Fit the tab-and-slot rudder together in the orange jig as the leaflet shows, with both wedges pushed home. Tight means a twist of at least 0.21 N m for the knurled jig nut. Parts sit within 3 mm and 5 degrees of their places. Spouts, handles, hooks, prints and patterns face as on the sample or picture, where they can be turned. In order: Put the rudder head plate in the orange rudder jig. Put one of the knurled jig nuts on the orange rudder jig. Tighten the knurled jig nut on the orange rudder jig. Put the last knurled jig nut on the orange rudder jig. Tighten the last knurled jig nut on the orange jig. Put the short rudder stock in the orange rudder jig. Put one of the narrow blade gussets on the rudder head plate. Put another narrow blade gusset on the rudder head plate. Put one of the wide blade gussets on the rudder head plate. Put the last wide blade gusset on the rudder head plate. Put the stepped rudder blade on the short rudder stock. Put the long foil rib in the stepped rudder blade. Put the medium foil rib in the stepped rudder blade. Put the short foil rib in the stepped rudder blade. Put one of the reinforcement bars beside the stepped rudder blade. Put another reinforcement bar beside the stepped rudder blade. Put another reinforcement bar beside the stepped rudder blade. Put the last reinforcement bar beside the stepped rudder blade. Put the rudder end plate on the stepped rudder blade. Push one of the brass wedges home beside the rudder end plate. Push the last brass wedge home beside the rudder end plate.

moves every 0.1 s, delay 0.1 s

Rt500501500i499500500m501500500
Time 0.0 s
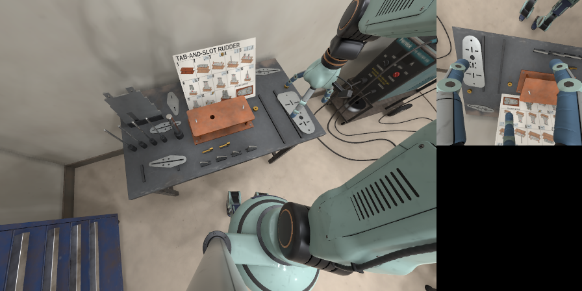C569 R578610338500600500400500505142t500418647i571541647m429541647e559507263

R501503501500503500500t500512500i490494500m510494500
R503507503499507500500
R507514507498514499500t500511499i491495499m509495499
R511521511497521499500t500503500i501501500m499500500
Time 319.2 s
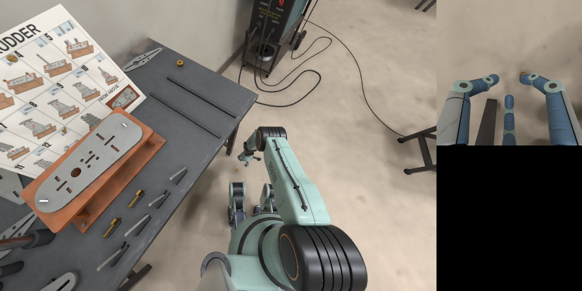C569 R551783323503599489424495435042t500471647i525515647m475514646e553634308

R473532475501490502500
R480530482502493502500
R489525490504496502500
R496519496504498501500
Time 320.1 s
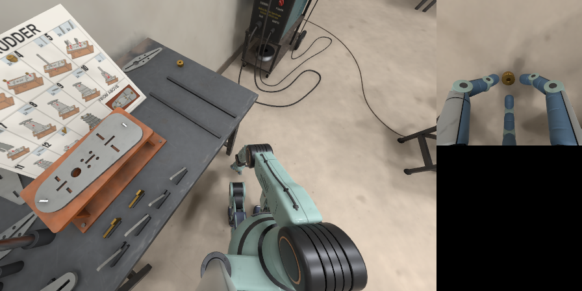C569 R541800313501600493434496425042t500471647i525515647m475514646e545653296

hold
R500500501
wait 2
R500506500502500501500
R499512500503500501500
R499515499503500500500
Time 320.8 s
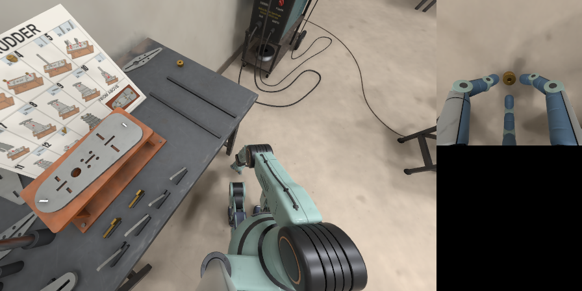C569 R540801314500600495434496425042t500471647i525515647m475514646e545654296

R500514499503500500500
R500512499503500500500
R500509500503501501500
R500505500
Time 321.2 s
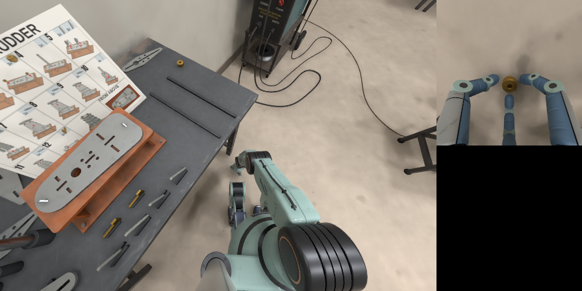C569 R540807314500600499434499425042t500471647i525515647m475514646e545660290

R500502500501500500500
hold
R500500500
Rt500505500i496498500m504498500
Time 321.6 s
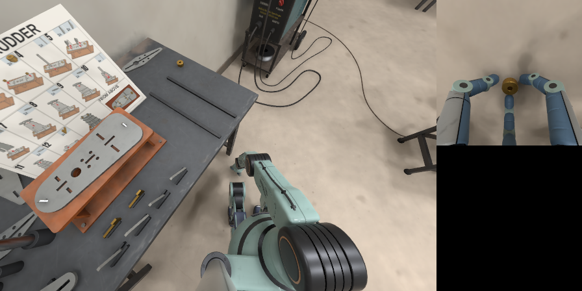C569 R540808314500600500434500425042t500471647i525515647m475514646e545662288

hold
Rt500505500i496497500
Rt500505500i496497500m504498500
Rt500505500i496497500m504498500
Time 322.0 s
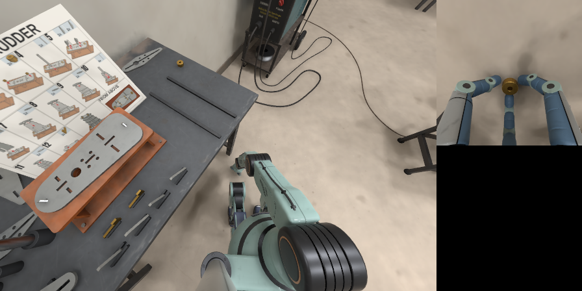C569 R540808314500600500434500425034t500476646i522513647m478513646e545662288

Rt500505500i496498500
Rt500505500i495498500m504498500
Rt500500499i500500499m504498500
Rt500499500i501500500
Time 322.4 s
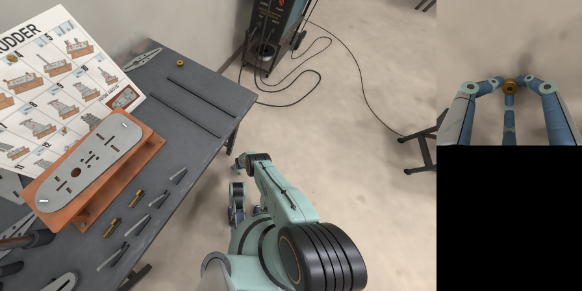C569 R540808314500600500434500425025t500481647i519511647m482511646e545662289

Rt500504499i496497498m503498499
Rt500508497i490494496m505497497
Rt500508497i489494496m505497497
Rm506496497
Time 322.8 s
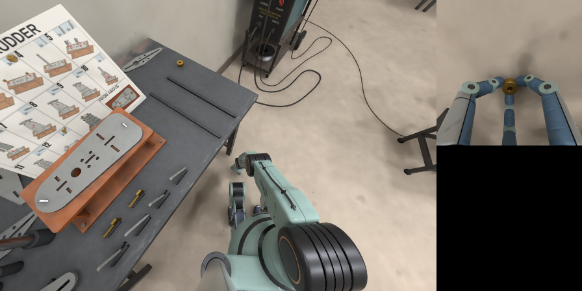C569 R540808314500600500434500425024t500481647i518511647m483510647e545662289

Ri492494497
Ri492494496
Rm508496496
hold
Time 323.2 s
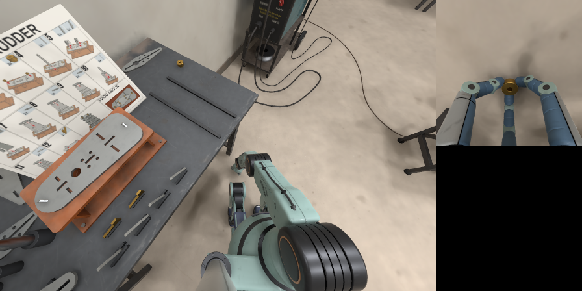C569 R540808314500600500434500425023t500482646i517511647m483510646e545662288

R500499500499500500500t500507497i492493495
R500491500497500499500
R501481501496499499500i491493496
R502469502494500499500t500508497
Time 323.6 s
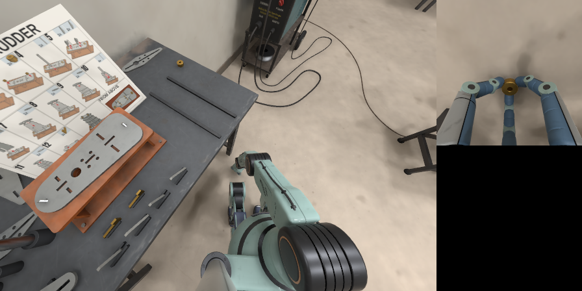C569 R540806314500600499434499425023t500482646i517510646m483510646e545660290

R505461504492501498500i490493495m509496496
R515459514494505498500t500509496i489492494m510495495
R525462523497508498500
R530465527499509498500
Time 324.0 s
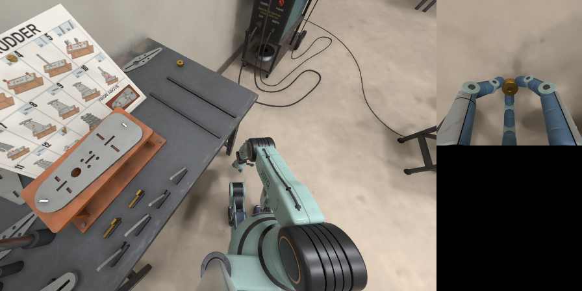C569 R544791316502600490432494427022t500482646i517510647m484510646e546644302

R532465527499509498500
R532465526500509498500
R532463525500510498500
R531462523500509499500
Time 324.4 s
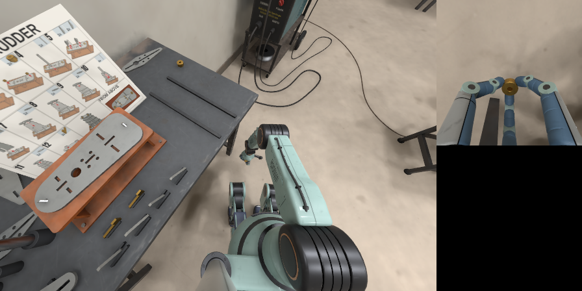C569 R557776328503599490422496437022t500482646i517510647m484510646e555630310

R531460521500509499500
R530460519501509498500
R529458518501509498500
R528456516500508498500
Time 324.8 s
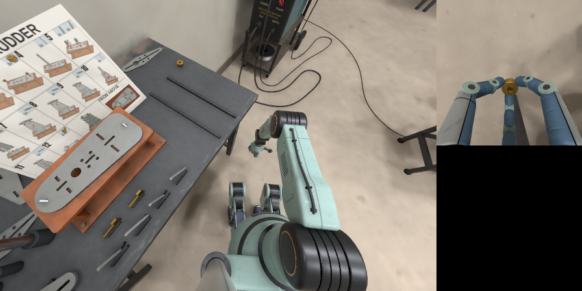C569 R570759337504599490414498449022t500482646i517510647m484510646e564614314

R526455514500508499500
R524453512501508499500
R523452511501508499500
R521450509500508499500
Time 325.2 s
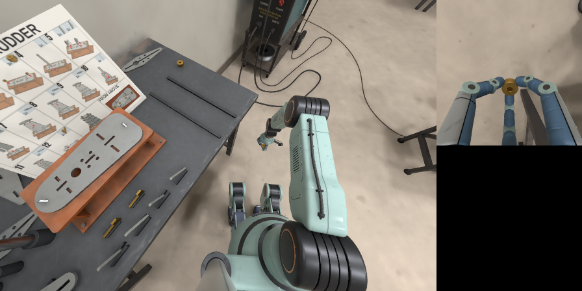C569 R582739344505599491408501460022t500482646i517510647m484510646e570597315

R519450506500508499500
R516449504501508499500
R515448503501507500500
R512448501501507500500
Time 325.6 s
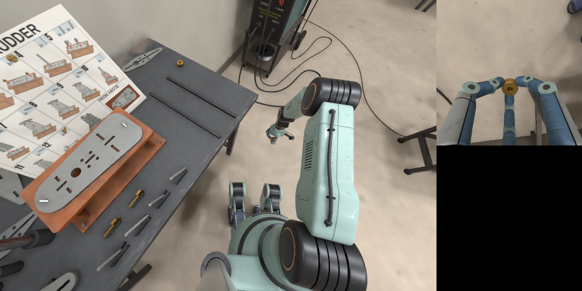C569 R590717347505600492404503471022t500482646i517510647m484510646e574578312

R510447499501507500500
R507446497501506500500
R504446495500506500500
R501446493501506500500
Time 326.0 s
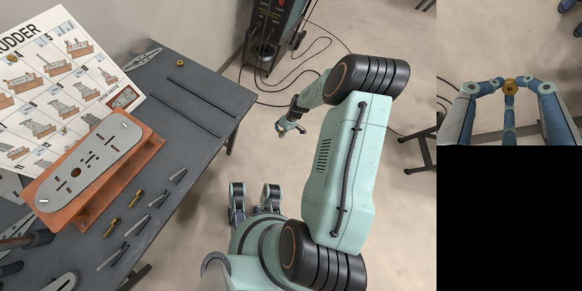C569 R595694347504600494402503481022t500482646i517510647m484510646e575558306

R499446491501506501500
R496448488501505501500
R493448486501505501500
R491449483501505501500
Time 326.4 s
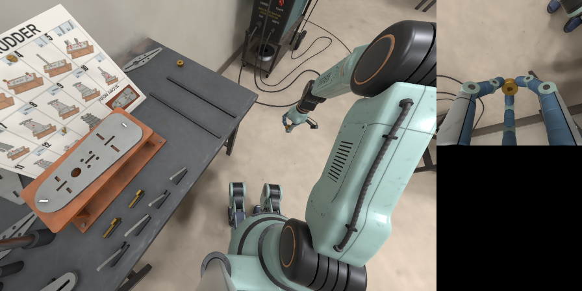C569 R594671343503600496401503490022t500482646i517510647m484510646e572539295

R490451482501505501500
R488455481501504502500
R488460481501504502500
R491471485
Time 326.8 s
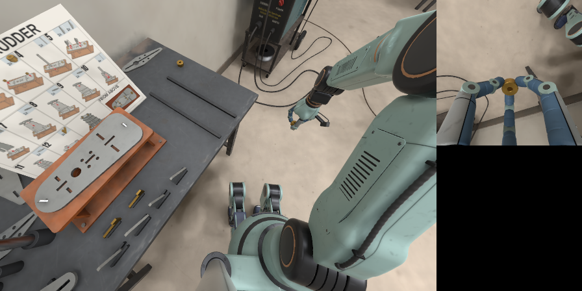C569 R590649335501600499400501497022t500482646i517510647m484510646e567523280

R494482491500502501500m509495496
R497492496
R499497499
R500500500
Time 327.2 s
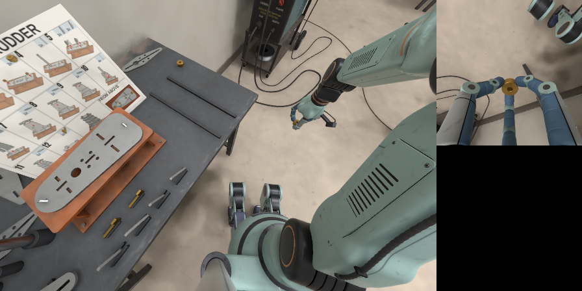C569 R587640331500600499400500500022t500482646i517510647m484510646e564517272

hold
hold
R500498500
R500493500e500494499
R500488500e500489498
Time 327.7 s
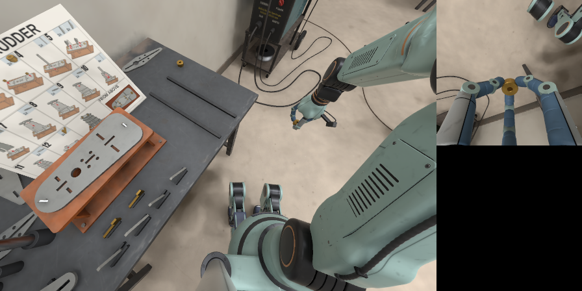C569 R587640331500600499400500500022t500482646i517510647m484510646e564517272

R500484499e501485498
R500480499e501482497
R500475500e500479495
R500474500e500479495
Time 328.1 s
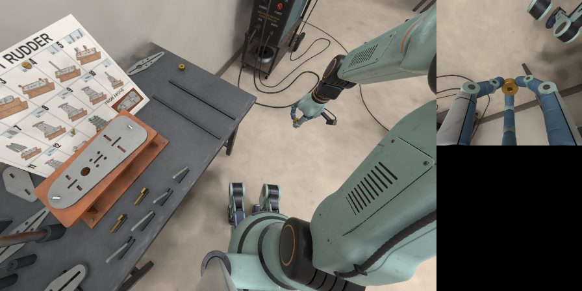C569 R587639333500600499400500500022t500482646i517510647m484510646e564518274

R500476500e500479496
R500478500e501480498
R500481500e501480499
R500481500e502480500
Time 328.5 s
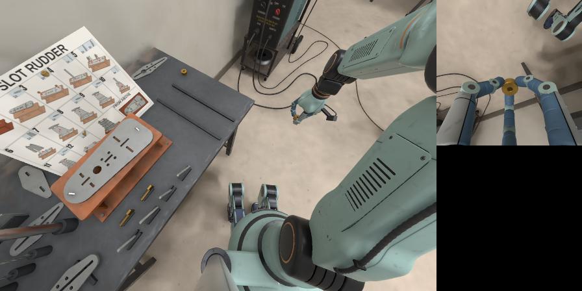C569 R587638336500600499400500500022t500482646i517510647m484510646e564518275

R500480501e501480500
R500480501e501480500
R500480500e501480499
R500481500e501480499
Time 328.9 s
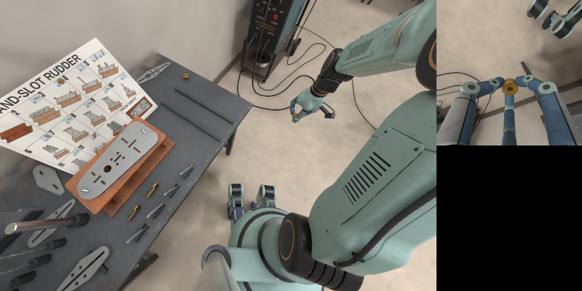C569 R588639339500600499400500500022t500482646i517510647m484510646e565520278

R500480501e501480499
R500480501e501480500
R500480500e500480499
R500480500e500480499
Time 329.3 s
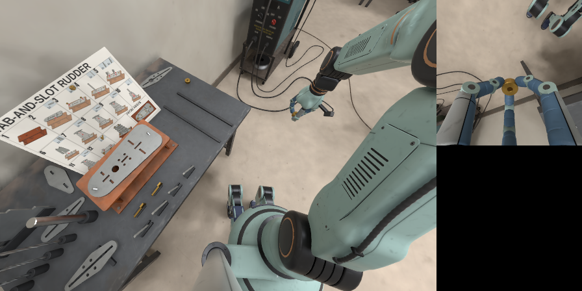C569 R588640341500600499400500500022t500482646i517510647m484510646e566520280

R500480500e500480500
R500480501e500480500
R500480501e500480500
R500480500e500479500
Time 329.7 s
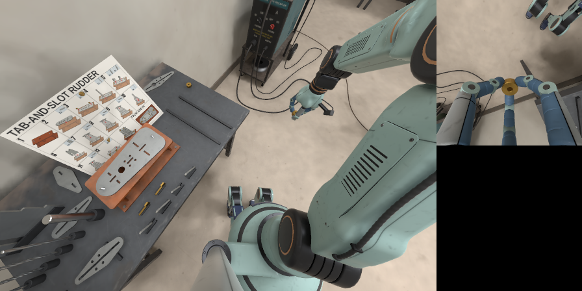C569 R588639342500600499400500500022t500482646i517510647m484510646e566520281

R500479500e500479500
R500479500e500478500
R500478500e500478500
R500478501e500477500
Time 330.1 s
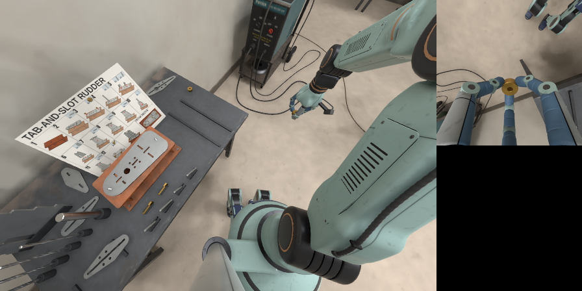C569 R588639343500600499400500500022t500482646i517510647m484510646e566520281

R500480500e501477502
R500484500e502478505
R500489500e502482506
R500495499e501490504
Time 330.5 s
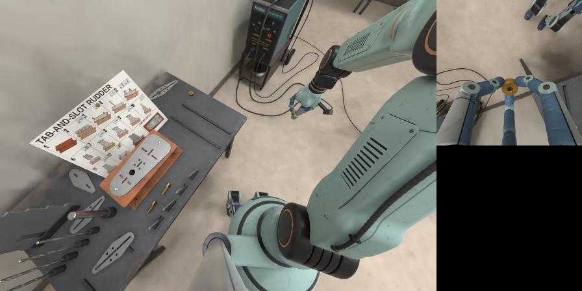C569 R588640343500600499400500500022t500482646i517510647m484510646e567520283

hold
Rt501509496i489491494m508495496
hold
hold
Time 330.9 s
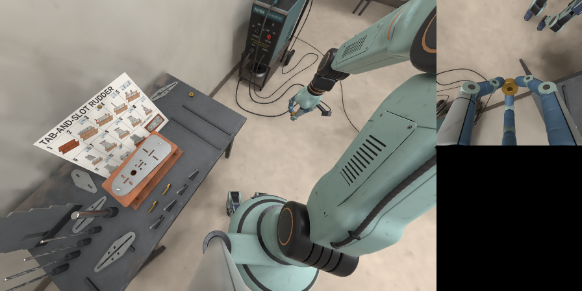C569 R588642343500600499400500500022t500482646i517510647m484510646e567519284

R500499501
B500500501
B502501506
B504501515
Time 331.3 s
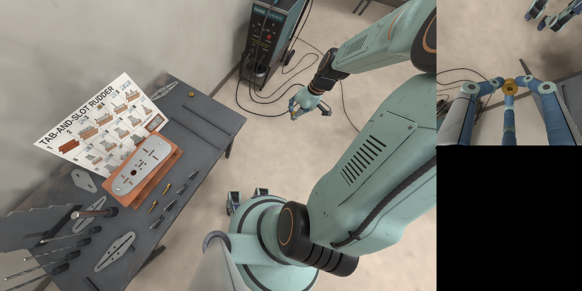C569 R588642343500600499400500500022t500482646i517510647m484510646e567519284

B506502526
B508503535
B511504544
B513505551
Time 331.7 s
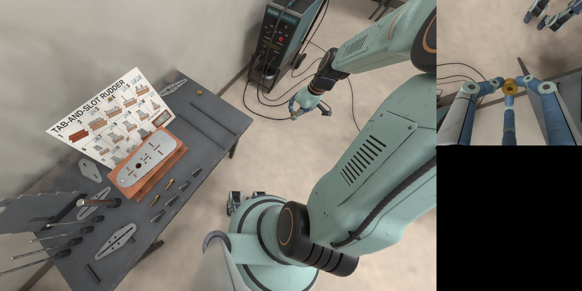C569 R588642343500600499400500500022t500482646i517510647m484510646e568519283

B514505558
B516506565
B517506570
B518507574
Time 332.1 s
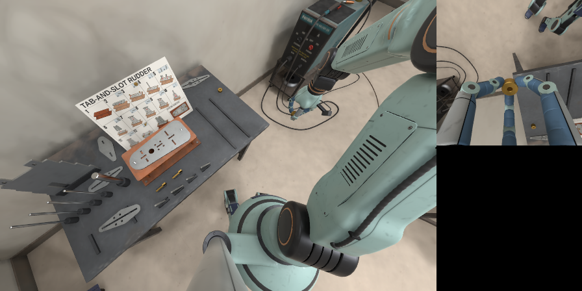C569 R588642343500600499400500500022t500482646i517510647m484510646e568519283

B518507578
B519508580
B519508581
B520508581
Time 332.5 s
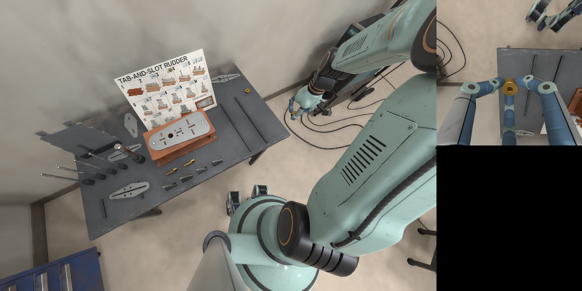C569 R588642343500600499400500500022t500482646i517510647m484510646e569519282

B519507579
B518507576
B517507573
B516506567
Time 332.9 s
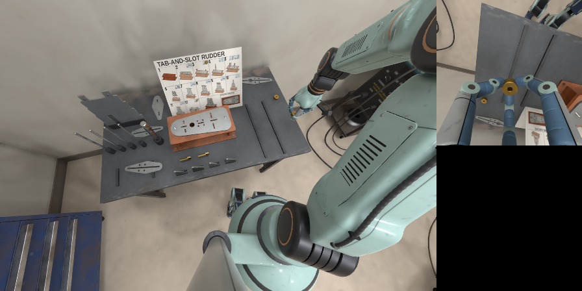C569 R588642343500600499400500500022t500482646i517510647m484510646e568519282

B515505561
B513505555
B511504547
Rt501509496i488492494m507495497 B509503538
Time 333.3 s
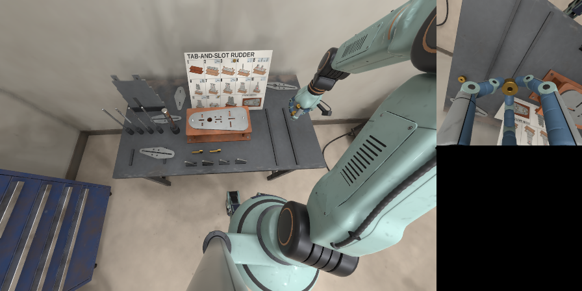C569 R588642343500600499400500500022t500482646i517510647m484510646e568519283

B507502529
B505502520
B503501511
hold
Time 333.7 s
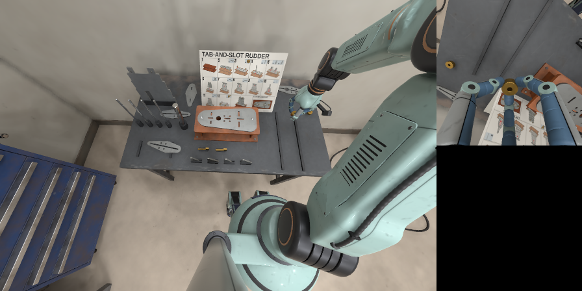C569 R588642343500600499400500500022t500482646i517510646m483509646e567519283

hold
hold
hold
hold
R491500501500496500500
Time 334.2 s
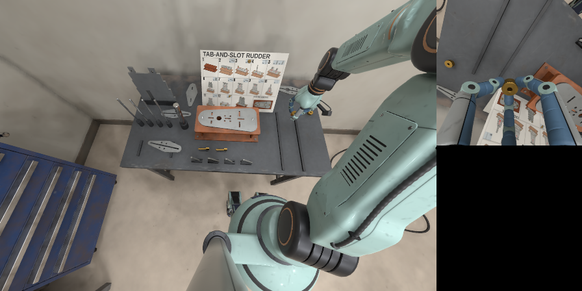C569 R588642343500600499400500500022t500482646i517510646m483509646e567519284

R480501501500490500500t501509496i489491494m509496496
R464502502500482500500
R451503504500475500500
R442503504500472501500
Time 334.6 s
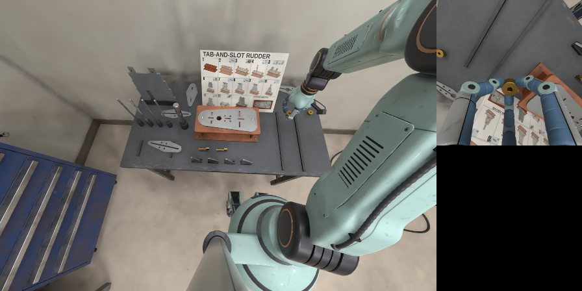C569 R579642344500600499401500485022t500482646i517510647m483510646e563518284

R438503504500470501500
R437503504500469501500
R438504505500469501500
R438504505500469501500
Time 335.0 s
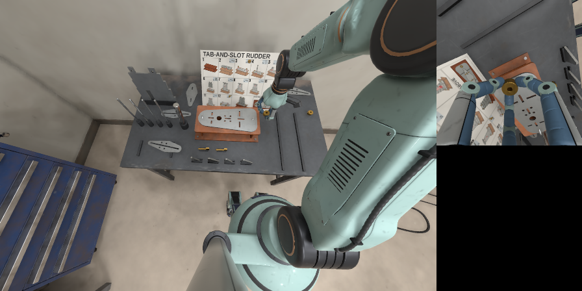C569 R553644345501600499417500444022t500482646i517510647m483510646e554518285

R437503505501469501500
R436503504501468501500
R438503505500469501500
R438503505500469501500
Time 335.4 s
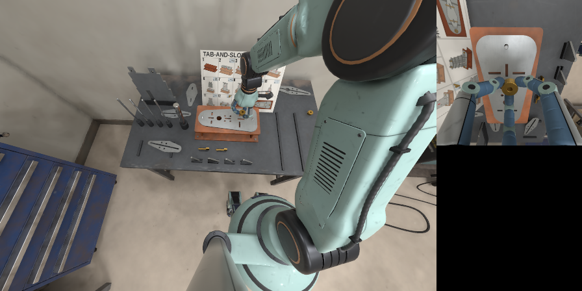C569 R525645347501600500452500412022t500482646i517510647m483510646e543521288

R437503505500469501500
R439503504500470501500
R442503504500471501500
R450503504500475501500
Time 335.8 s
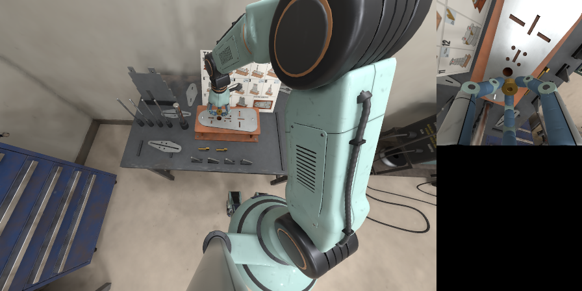C569 R498647349501600500496500400022t500482646i517510647m483510646e530527291

R461504503500481501500
R477509502501488501500
R490513501501495501500
R498509501
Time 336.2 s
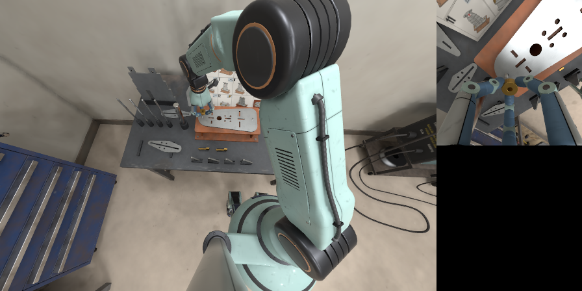C569 R481649350501600500526500404022t500482646i517510647m483510646e521533294

hold
hold
hold
R500500500
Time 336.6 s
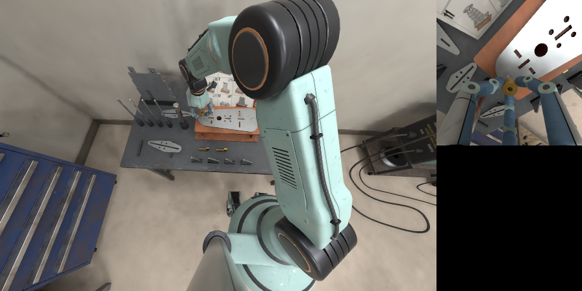C569 R480651350500600500527500404022t500482646i517510647m483510646e520534295

hold
R500502501
R499504501
R499505502
R499505502
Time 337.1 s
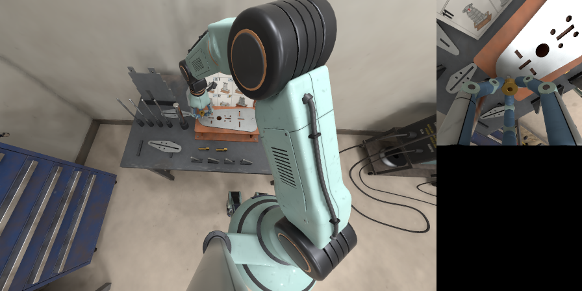C569 R480653351500600500527500404022t500482646i517510647m483510646e520535295

R500505501t501509496i490491495m509496496
R500505500
R500506500
R500507500
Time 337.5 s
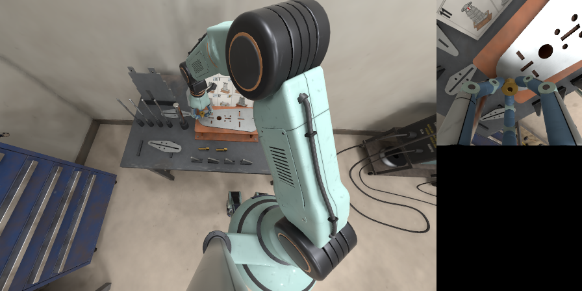C569 R480655351500600500527500404022t500482646i517510647m483510646e519536296

R501506500t501509496i488491494
R501505500
hold
hold
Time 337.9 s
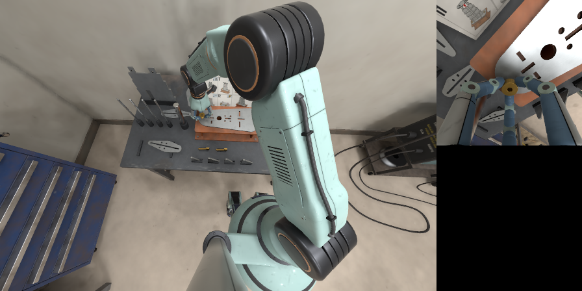C569 R480657351500600500527500404022t500482646i517510647m483510646e519538297

Ri490491495
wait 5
R501500501500522500500
R501500501500541500500t501507498i492493496m507496497
R501500501500531500500t500502499i497498499m502499499
Rt500499500i501501500m499500500
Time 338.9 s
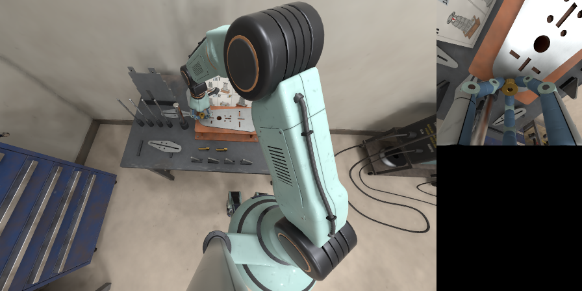C569 R480657351500600500497500400022t500482646i517510647m483510646e519538297

Rt500496500i503501500m497501500
Rt500495500i504502500m496502500
Rt500488500i510505499m490505500
Ri508505500m490505500
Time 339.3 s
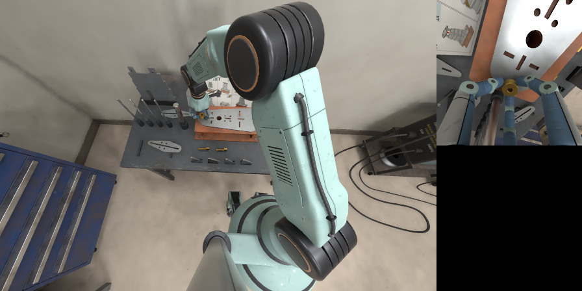C569 R480657351500600500488500401029t500479647i519512647m480512646e519538297

Ri506503500m494503500
Rm499501500
hold
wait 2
R507499502499501500500
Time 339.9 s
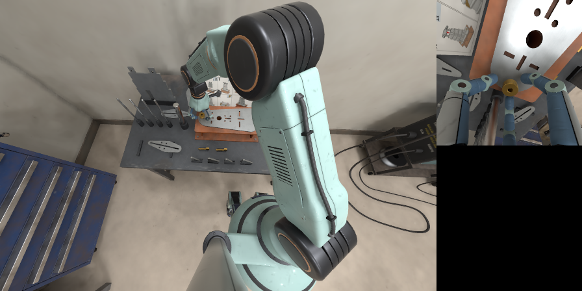C569 R480657351500600500488500401047t500469647i527516647m473516646e519538297

R513498506
R512499513
R509500518
R513501517m505495499
